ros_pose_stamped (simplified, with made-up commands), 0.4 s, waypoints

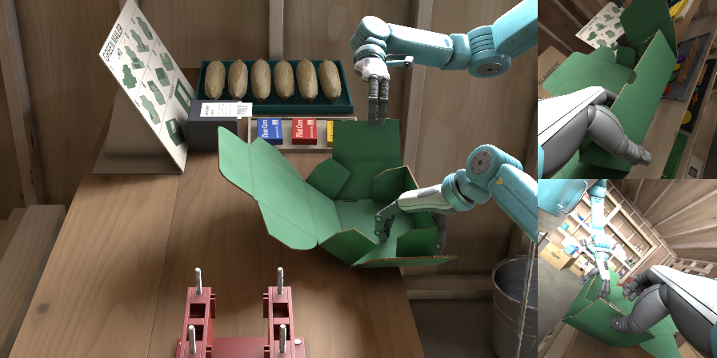R 448 -167 145, 5 54 -84, 8 83 54, 45, tips 15 17 124, 21 76 125, 4 77 125. L 405 57 11, 9 -4 -99, -89 45 -10, 83, tips 16 4 125, 21 -95 125, 4 -94 124. Base. Camera 668 1201 772, -1 -88 -48, -100 1 0
right_pose: {position: {x: 0.4478, y: -0.1674, z: 0.1447}, orientation: {x: 0.046, y: 0.958, z: 0.284, w: 0.012}}
right_gripper: {position: 0.0447}
right_thumb: {thumb_x: 0.0149, thumb_y: 0.0167, thumb_z: 0.1245}
right_index: {index_x: 0.0213, index_y: 0.0763, index_z: 0.1253}
right_middle: {middle_x: 0.0039, middle_y: 0.0765, middle_z: 0.1253}
left_pose: {position: {x: 0.4054, y: 0.0569, z: 0.0109}, orientation: {x: -0.524, y: 0.850, z: -0.042, w: 0.030}}
left_gripper: {position: 0.0833}
left_thumb: {thumb_x: 0.0156, thumb_y: 0.0036, thumb_z: 0.1247}
left_index: {index_x: 0.0211, index_y: -0.0954, index_z: 0.1254}
left_middle: {middle_x: 0.0035, middle_y: -0.0940, middle_z: 0.1237}
base: {forward: 0.0000, left: 0.0000, turn_left: 0.000}

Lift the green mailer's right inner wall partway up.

right_pose: {position: {x: 0.4456, y: -0.0732, z: 0.1657}, orientation: {x: 0.041, y: 0.960, z: 0.277, w: 0.011}}
right_gripper: {position: 0.0428}
right_thumb: {thumb_x: 0.0141, thumb_y: 0.0184, thumb_z: 0.1244}
right_index: {index_x: 0.0213, index_y: 0.0756, index_z: 0.1254}
right_middle: {middle_x: 0.0039, middle_y: 0.0767, middle_z: 0.1253}
left_pose: {position: {x: 0.4036, y: 0.0589, z: 0.0015}, orientation: {x: -0.525, y: 0.851, z: -0.028, w: 0.018}}
left_gripper: {position: 0.0819}
left_thumb: {thumb_x: 0.0155, thumb_y: 0.0032, thumb_z: 0.1248}
left_index: {index_x: 0.0213, index_y: -0.0953, index_z: 0.1255}
left_middle: {middle_x: 0.0039, middle_y: -0.0914, middle_z: 0.1253}
